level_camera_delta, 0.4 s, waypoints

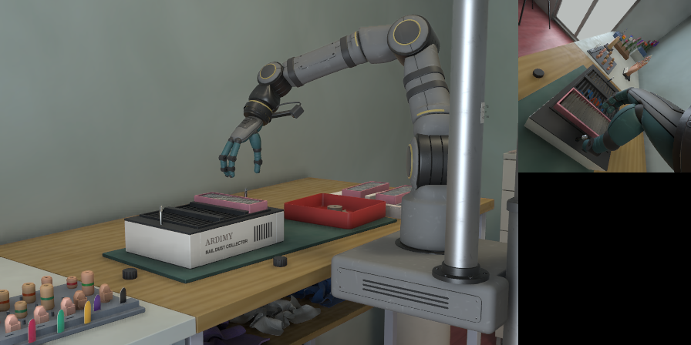R -34 229 1497, -1 100 1, -72 0 -69, 63, tips 13 1 104, 18 77 105, 3 77 105. Base. Camera 385, 0 15 99, 100 1 0

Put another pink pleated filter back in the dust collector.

R630522604499554500501t500500500i500500500m500500500 B500500500
